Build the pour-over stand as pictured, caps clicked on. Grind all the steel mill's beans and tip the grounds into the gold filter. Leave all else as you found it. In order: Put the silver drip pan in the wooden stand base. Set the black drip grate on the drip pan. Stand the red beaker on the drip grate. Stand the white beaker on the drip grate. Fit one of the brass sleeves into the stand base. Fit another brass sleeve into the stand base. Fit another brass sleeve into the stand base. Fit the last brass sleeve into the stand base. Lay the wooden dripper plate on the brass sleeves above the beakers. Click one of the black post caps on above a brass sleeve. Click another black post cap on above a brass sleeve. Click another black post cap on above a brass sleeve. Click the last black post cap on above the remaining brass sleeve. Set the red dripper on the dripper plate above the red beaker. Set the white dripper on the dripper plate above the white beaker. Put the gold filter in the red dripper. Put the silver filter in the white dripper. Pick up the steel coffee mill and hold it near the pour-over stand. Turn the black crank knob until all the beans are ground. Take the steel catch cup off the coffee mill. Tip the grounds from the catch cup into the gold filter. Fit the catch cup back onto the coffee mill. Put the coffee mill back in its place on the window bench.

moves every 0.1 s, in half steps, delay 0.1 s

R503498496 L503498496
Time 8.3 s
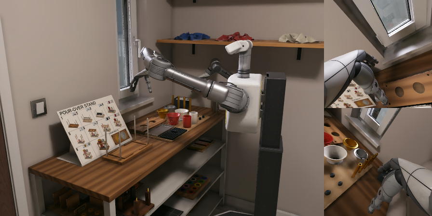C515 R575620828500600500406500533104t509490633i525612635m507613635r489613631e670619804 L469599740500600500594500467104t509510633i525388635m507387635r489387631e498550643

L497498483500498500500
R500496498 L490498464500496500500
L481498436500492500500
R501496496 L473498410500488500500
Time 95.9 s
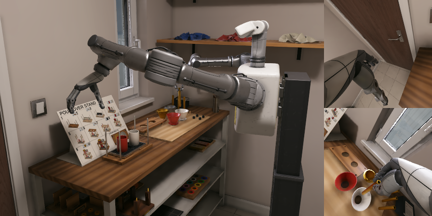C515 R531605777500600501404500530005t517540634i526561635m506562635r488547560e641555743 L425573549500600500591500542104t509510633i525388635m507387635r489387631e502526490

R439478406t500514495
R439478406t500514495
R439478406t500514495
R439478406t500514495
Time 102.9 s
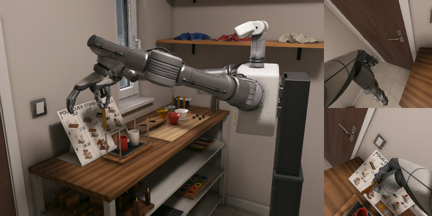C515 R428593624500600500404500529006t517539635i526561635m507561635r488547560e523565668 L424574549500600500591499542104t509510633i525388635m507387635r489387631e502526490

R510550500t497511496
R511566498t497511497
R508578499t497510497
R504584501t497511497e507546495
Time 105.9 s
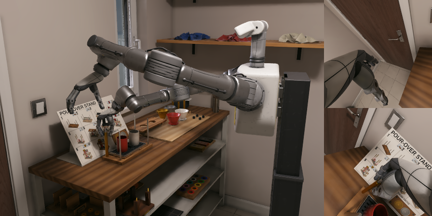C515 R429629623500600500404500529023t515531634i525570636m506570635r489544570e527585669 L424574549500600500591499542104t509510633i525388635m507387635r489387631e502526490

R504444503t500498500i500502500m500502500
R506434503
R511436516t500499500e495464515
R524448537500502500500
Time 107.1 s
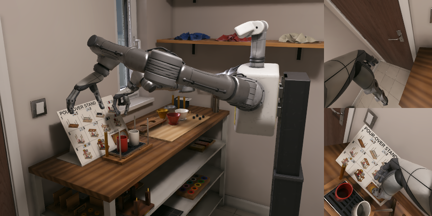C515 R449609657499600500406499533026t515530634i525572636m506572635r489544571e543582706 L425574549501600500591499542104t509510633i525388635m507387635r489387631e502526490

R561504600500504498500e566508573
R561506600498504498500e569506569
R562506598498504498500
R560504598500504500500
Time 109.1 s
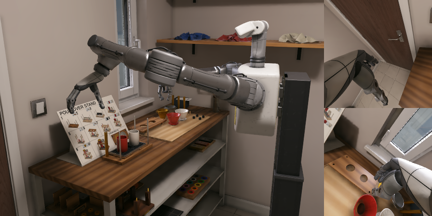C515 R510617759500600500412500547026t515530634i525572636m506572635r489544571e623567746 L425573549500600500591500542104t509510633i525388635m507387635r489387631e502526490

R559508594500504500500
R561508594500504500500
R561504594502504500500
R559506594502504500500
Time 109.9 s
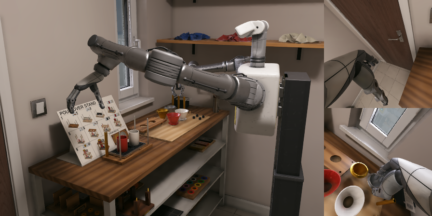C515 R532620798500600499414500551026t515530634i525572636m506572635r489544571e633560745 L425573549500600500591500542104t509510633i525388635m507387635r489387631e502526490

R550504576
R540502560
R529502542502502500500
R518500525
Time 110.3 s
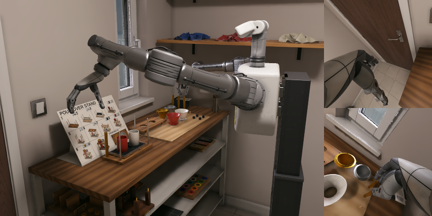C515 R543622816500600500415500553026t515530634i525572636m506572635r489544571e631563745 L425573550500600500591500542104t509510633i525388635m507387635r489387631e502526490

R510498512
R505496505
R504498501
R502500498
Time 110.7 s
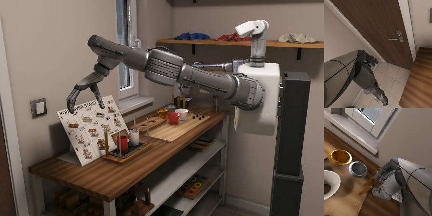C515 R545622819500600500415500553026t515530634i525572636m506572635r489544571e630564745 L425573549500600500591500542104t509510633i525388635m507387635r489387631e502526490

R503502496
hold
hold
hold
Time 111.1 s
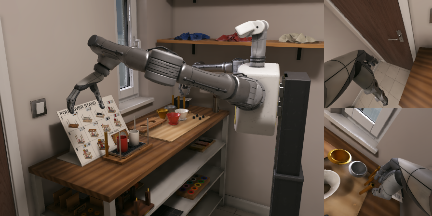C515 R545623819500600500415500553026t515530634i525572636m506572635r489544571e630564745 L425573549500600500591500542104t509510633i525388635m507387635r489387631e502526490

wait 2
R501496494
R499496492
R499496494
hold
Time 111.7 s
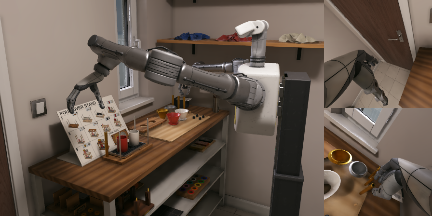C515 R545623819500600500415500553026t515530634i525572636m506572635r489544571e630564745 L425573549500600500591500542104t509510633i525388635m507387635r489387631e502526490

hold
R500510498
R498526500
R498534500
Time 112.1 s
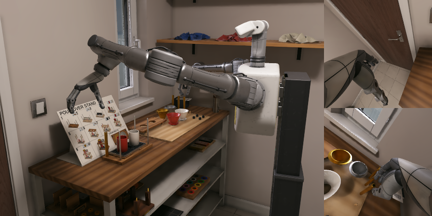C515 R544625819500600500415500553026t515530634i525572636m506572635r489544571e630564745 L425573549500600500591500542104t509510633i525388635m507387635r489387631e502526490

R498534498498500498500
R502524498
R503512496500500500500
hold
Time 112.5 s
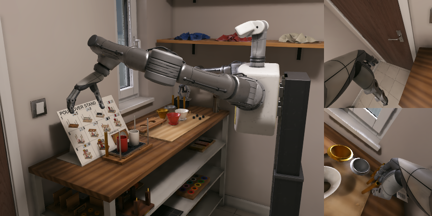C515 R544632819501600499415501553026t515530634i525572636m506572635r489544571e628569745 L425573550500600500591500542104t509510633i525388635m507387635r489387631e502526490

R501498496
hold
Rt501504500i500496500m500496500
Rt501505500i500494500m500495500
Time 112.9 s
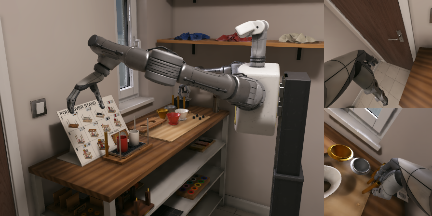C515 R544632819501600499415501553026t515530634i525572636m506571635r489544571e628569745 L425573549500600500591500542104t509510633i525388635m507387635r489387631e502526490

Rt501505500i500494500m500495500
Rt501504500i500494500m500495500
Rt501504500i500494500m500495500
Rt501504500i500494500m500495500
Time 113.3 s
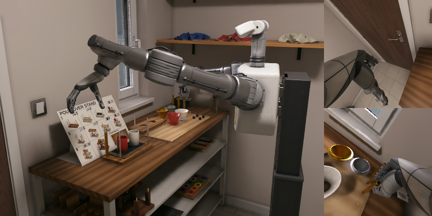C515 R544632819501600500415501553011t516536634i526563636m506564636r489544571e628569745 L425573549500600500591500542104t509510633i525388635m507387635r489387631e502526490

Rt500499500m500495500
Rt500503499i500497499m500499499
Rt501509497i499496498m500498498r500500499
Rt502516495i499494497m500496497r500500497
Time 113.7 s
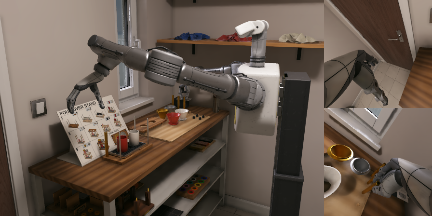C515 R544632819501600500415501553009t516536634i526560636m506561635r489544571e628569745 L425573549500600500591500542104t509510633i525388635m507387635r489387631e502526490

Rt501516495i498493497m500494497
Rt501514496r500500497
Rt501513496i498492497r500500497
Rt501512496r500500497
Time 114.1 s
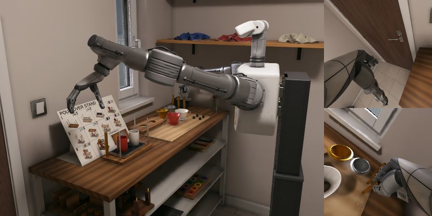C515 R544632819501600499415501553006t517539634i526561635m507561635r489544567e628569745 L425573549500600500591500542104t509510633i525388635m507387635r489387631e502526490

Rt501513496r500501497
R503492496t501513496r500501497
R503486496t501513496r500501497
R503478496t501513496r500501497
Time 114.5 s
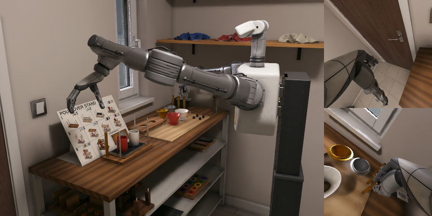C515 R544631819501600500415501553006t517539634i526561635m507561635r489545563e628568745 L425573549500600500591500542104t509510633i525388635m507387635r489387631e502526490

R501472496t501513496
R499462494t501513496r500501499
R496452487t501513496r500501499
R492446476t501513496
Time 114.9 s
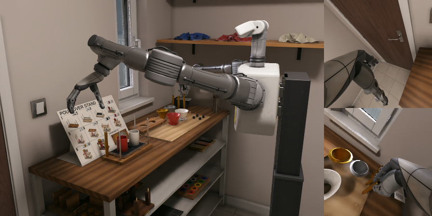C515 R544625819500600500415501553006t517539634i526561635m507561635r489546561e629566745 L425573549500600500591500542104t509510633i525388635m507387635r489387631e502526490

R487446461500498500500t501513496
R479448446500496500500t501513496
R469452432500494500500t501513496
R462458418500494500500t501513496e511470496
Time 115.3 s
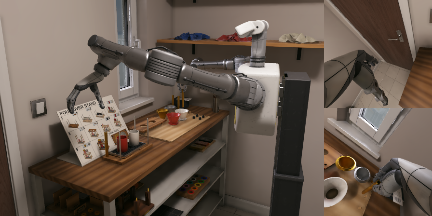C515 R539614808501600500414501551006t517539634i526561635m507561635r489546560e633558745 L425573549500600500591500542104t509510633i525388635m507387635r489387631e502526490

R458462407500494500500t501513496
R455466399498494500500t501513495m500495498
R455468397498494502500t501513495
R453472396500494502500t501513496
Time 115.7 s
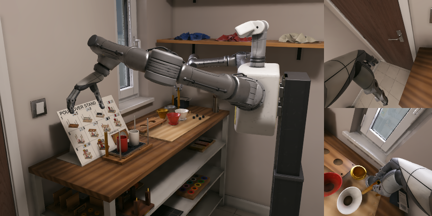C515 R529607788501600500412501548006t517539634i526561635m507561635r489546560e635553744 L425573549500600500591500542104t509510633i525388635m507387635r489387631e502526490

R453474398500492502500t501512496
R453476398498492500500t501512496
R453476398498492500500t501513496
R453478396498492500500t501513496
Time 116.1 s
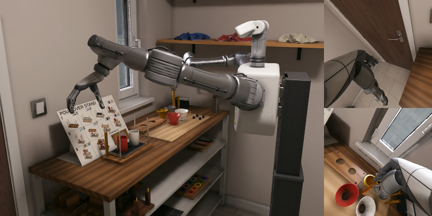C515 R521603769501600500410500544006t517539634i526561635m507561635r489546560e633554745 L425573549500600500591500542104t509510633i525388635m507387635r489387631e502526490

R453478396498492500500t501513496
R453480396500492500500t501513496
R453480396500490502500t501513496
R455480399500490502500t501513496e437522503
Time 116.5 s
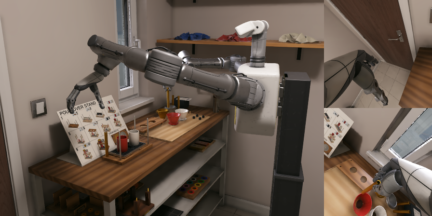C515 R510599748501600500408500538006t517539634i526561635m507561635r489546560e624559746 L425573549500600500591500542104t509510633i525388635m507387635r489387631e502526490

R455480399498490500500t501513496
R453480396498492500500t501513496
R453482396498492500500t501513496
R453482396500490500500t501513496
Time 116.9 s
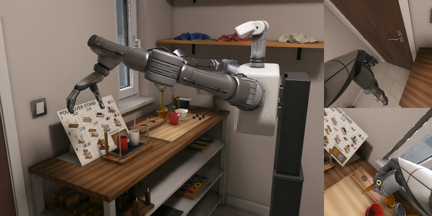C515 R500595726500600500405501533006t517539634i526561635m507561635r489546560e610563746 L425573549500600500591500542104t509510633i525388635m507387635r489387631e502526490

R453482396500490500500t501513496
R455482399500492502500t501513496
R455482399500492502500t501513496
R455482399498490500500t501513496
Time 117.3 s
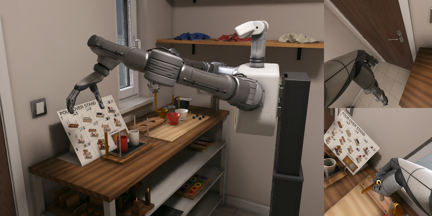C515 R489592702500600500403500526006t517539634i526561635m507561635r489546560e587568741 L425574549500600500591500542104t509510633i525388635m507387635r489387631e502526490

R453482396498490500500t501513496
R453484398500492500500t501513496
R453484398500492502500t501513496e407496449
R455484399500492502500t501513496e412490446
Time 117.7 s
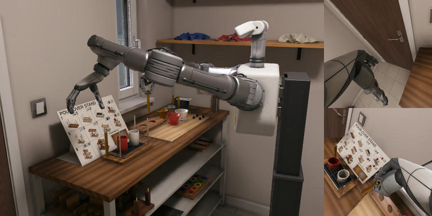C515 R479588681501600500402501519006t517539634i526561635m507561635r489546560e567568731 L424574549500600500591500542104t509510633i525388635m507387635r489387631e502526490

R455484399500492502500t501513496
R457484399500492502500t501513496
R455484399500492502500t501513496
R455486399500492500500t501513496
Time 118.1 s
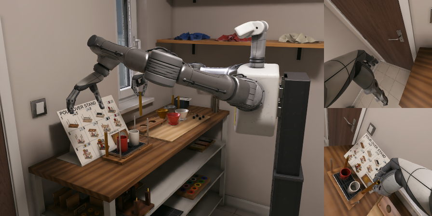C515 R470586662500600500401500515006t517539634i526561635m507561635r489546560e554567722 L424574549500600500591500542104t509510633i525388635m507387635r489387631e502526490

R455486399500492500500t501513496
R455486399498494502500t501513495
R457486401498494502500t501513495
R458490403500494502500t501513496
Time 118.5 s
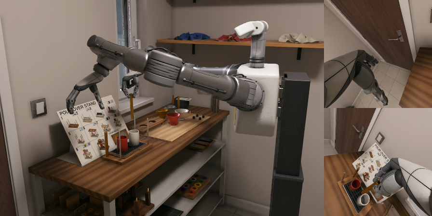C515 R458583637501600500400501509006t517539634i526561635m507561635r489546560e536563701 L424574549500600500591500542104t509510633i525388635m507387635r489387631e502526490

R458492407500494502500t501513496e453478419
R462494416t501513496e463482424
R468498427499496504500t501513496
R476506443t501513496
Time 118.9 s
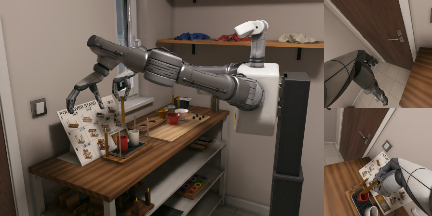C515 R450582619501600500400501505006t517539634i526561635m507561635r489546560e528560685 L424574549500600500591500542104t509510633i525388635m507387635r489387631e502526490

R481510458498498502500t501513496
R490514474498498502500t501513496
R496514487t501513496m499495498
R501512496t501513496
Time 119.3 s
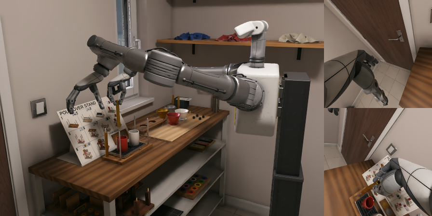C515 R446585612501600500400501504006t517539634i526561635m507561635r489546560e526560679 L424574549500600500591499542104t509510633i525388635m507387635r489387631e502526490

R502510500t501513496
R504508501t501513495
R504504501t501513495
R504502501t501513495
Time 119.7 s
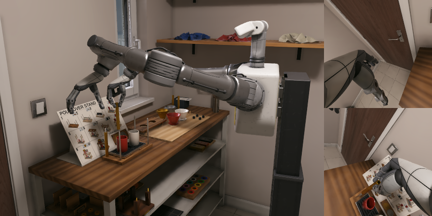C515 R446587612500600500400500504006t517539634i526561635m506561635r489546560e526562679 L424574549500600500591500542104t509510633i525388635m507387635r489387631e502526490

Rt501512496
Rt501512496
R504498503t501512496
Rt501512496
Rt500512496
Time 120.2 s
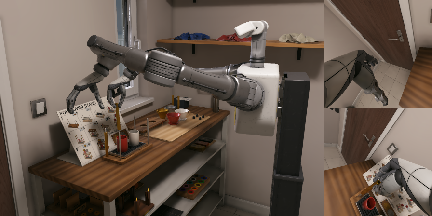C515 R446588612500600500400500504006t517539634i526561635m506561635r489546560e526563679 L424574549500600500591499542104t509510633i525388635m507387635r489387631e502526490

Rt500512496
Rt500512496
Rt500512496
Rt500512496
Rt500512496
R505498505t500512496
Rt500512496
Rt500512496
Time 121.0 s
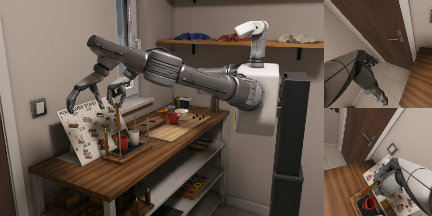C515 R446588612500600500400500504006t517539634i526561635m506561635r489546560e526563679 L424574549500600500591499542104t509510633i525388635m507387635r489387631e502526490

Rt500512496
Rt500512496
Rt500512496
R504500501t500512496
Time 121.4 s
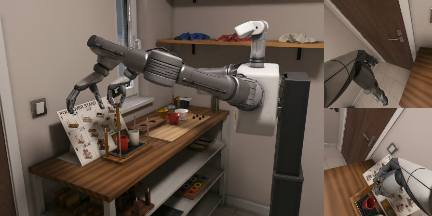C515 R446588612500600500400500504006t517539634i526561635m506561635r489546560e526563679 L424574549500600500591499542104t509510633i525388635m507387635r489387631e502526490

R504504499t500512496
R505506497t500512496
R504506499t500512496
R504506501t500512496
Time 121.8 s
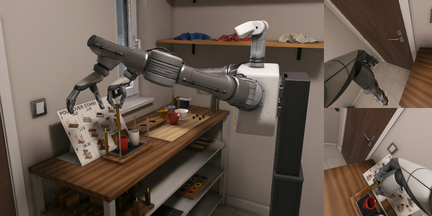C515 R446589612500600500400500504006t517539634i526561635m506561635r489546560e526564679 L424574549500600500591499542104t509510633i525388635m507387635r489387631e502526490

R504508501t500512496
R504506501t500512496
Rt500512496
Rt500512496
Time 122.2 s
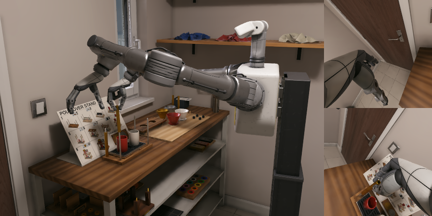C515 R446591612500600500400500504006t517539634i526561635m506561635r489546560e526565679 L424574549500600500591499542104t509510633i525388635m507387635r489387631e502526490

Rt500512496
Rt499512496
R504504503t499512496
R506516501t499512496
R510536502t499512496
R512552502t499512496
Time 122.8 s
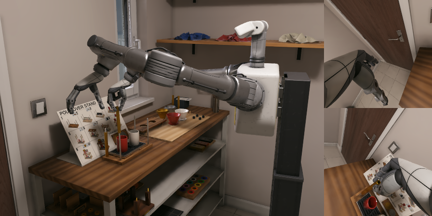C515 R447593612500600500400500504006t517539634i526561635m506561635r489546560e526566679 L424574549500600500591499542104t509510633i525388635m507387635r489387631e502526490

R510566502t499512496i498491497e506538503
R508576501t499512496e506542501
R506584501t499512496e508548499
R504586501500500500500t499512496e509552495
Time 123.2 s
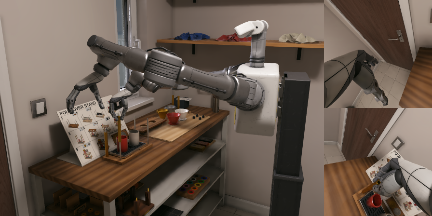C515 R448609612500600500400500504006t517539634i526561636m506561635r489546560e528576681 L424574549500600500591499542104t509510633i525388635m507387635r489387631e502526490

R504580501t499512496e507546493
R506570503t499512496
R506552503t499512496
R506534503t499512496
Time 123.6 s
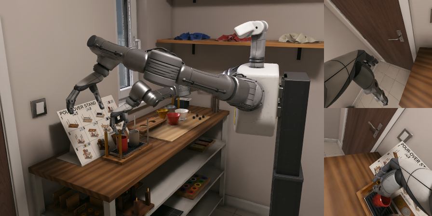C515 R448623612500600500400500504005t517539634i526561636m506561635r489546560e530583681 L424574549501600500591499542104t509510633i525388635m507387635r489387631e502526490

R504518501t499512496
R504508501t499512496
Rt499512496
Rt499512496
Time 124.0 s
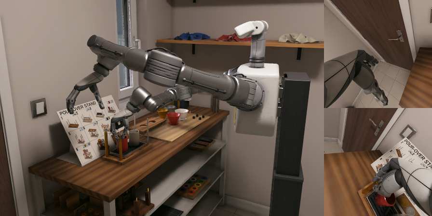C515 R448629612500600500400500504005t517539634i526561636m506561635r489546560e531587680 L424574549500600500591499542104t509510633i525388635m507387635r489387631e502526490

Rt499512496
Rt499512496
Rt499511496
Rt499505498i499496498m500498499
Rt500499500i500501500m500501500
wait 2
Rt500499500i500501500m500501500
Rt500498500m500501500
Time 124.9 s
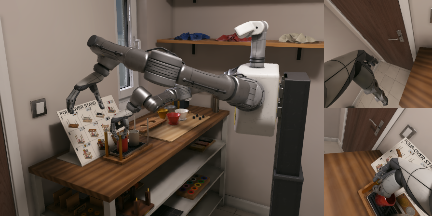C515 R448629612500600500400500504010t516537634i527563636m506563635r489546560e531587680 L424574549500600500591500542104t509510633i525388635m507387635r489387631e502526490

Rt499495500i499506500m500506500r500499501
Rt499495500i500508499m500508500r500498505
Ri499506499m500505500r500499506
Ri499502500r500499506
R502484502r500499506
